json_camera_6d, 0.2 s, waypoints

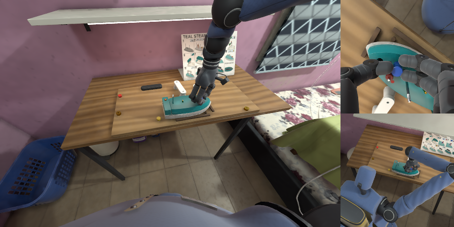R 158 -68 572, 2 65 76, -73 53 -43, 10, tips 0 -18 158, 15 11 158, -15 17 160. Base. Head 3 48. Camera 480, 0 -67 -74
{"arm": {"position": [0.158, -0.068, 0.572], "rotation": [0.684, 0.543, -0.487, -0.729, 0.529, -0.435], "gripper": 0.010, "thumb": [0.000, -0.018, 0.158], "index": [0.015, 0.011, 0.158], "middle": [-0.015, 0.017, 0.160]}, "base": [0.000, 0.000, 0.000], "head": [0.045, 0.837]}

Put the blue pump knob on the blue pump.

{"arm": {"position": [0.158, -0.068, 0.572], "rotation": [0.685, 0.543, -0.485, -0.728, 0.529, -0.436], "gripper": 0.012, "thumb": [0.000, -0.020, 0.158], "index": [0.015, 0.013, 0.158], "middle": [-0.015, 0.019, 0.160]}, "base": [0.000, 0.000, 0.000], "head": [0.045, 0.836]}
